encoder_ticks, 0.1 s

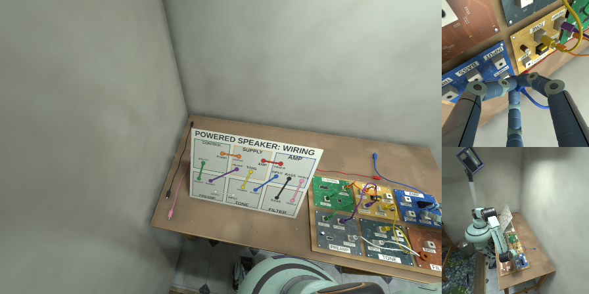R joints 68 57 81 46 67 -140, 328 -442 98, 48 44 -76, 56 51 65, 4, tips 0 -6 144, 11 4 145, -12 5 145. Torso joints 316. Base. Camera 37 223 754, 53 11 -84, 20 -98 0
2822,2694,2969,2571,2806,457,4,0,-6,144,11,4,145,-12,5,145,316,0,0,2048

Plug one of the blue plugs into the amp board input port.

2820,2710,2964,2574,2795,450,5,0,-7,144,-12,1,132,12,2,131,316,0,0,2048
